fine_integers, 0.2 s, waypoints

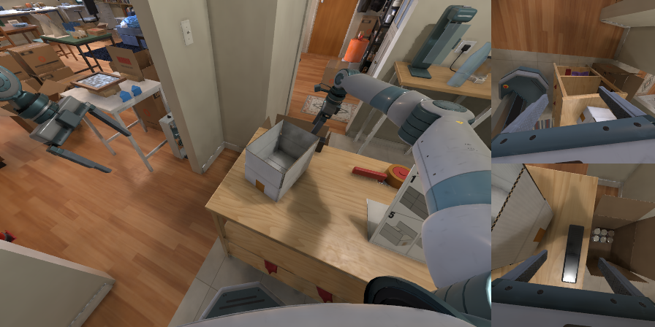R 777 -443 115, 11 18 -98, 84 -55 0, 128. L 588 345 258, 12 -41 -90, 93 -27 24, 128. Base. Head -8 48. Camera 135 -11 643, 66 -9 -75, -14 -99 0
77746,-44271,11505,-26609,-14392,-2815,12752,58792,34474,25840,22069,15830,-2072,12800,0,0,0,-1412,8386

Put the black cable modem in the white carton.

77739,-44208,11139,-26642,-14410,-2863,12752,58741,34516,25855,22057,15818,-2072,12800,4,-2,-1,-1384,8377
